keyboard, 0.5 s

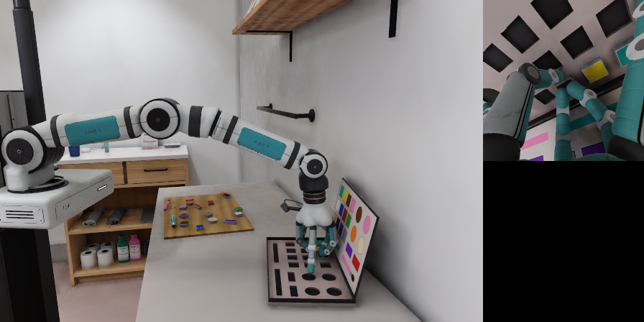R 205 447 909, 9 100 0, 99 -9 -6, 9, tips 0 -14 145, 104 -34 137, 8 9 142, -8 9 142, -105 -34 136. Base. Camera 474, 0 20 98, 100 2 0

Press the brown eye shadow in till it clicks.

> a13 r48 w12 q5 z39 thumb 0 -22 2 index 7 -2 -6 middle 13 17 2 ring -13 17 2 little -2 -1 -2
